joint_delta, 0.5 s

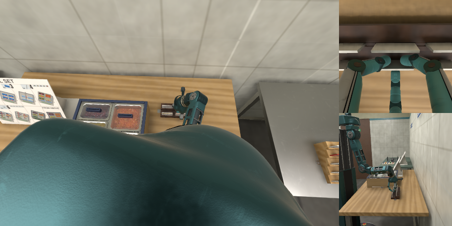R joints -12 9 88 38 -86 106, 428 144 43, 0 0 -100, -6 -100 0, 21, tips 0 -19 152, 17 10 152, -16 9 153. Torso joints 775. Base. Camera 82 29 846, 35 20 -91, 49 -87 0

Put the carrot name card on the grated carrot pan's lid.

R500500501500500500483t500509501i493496500m509495500 B500500500
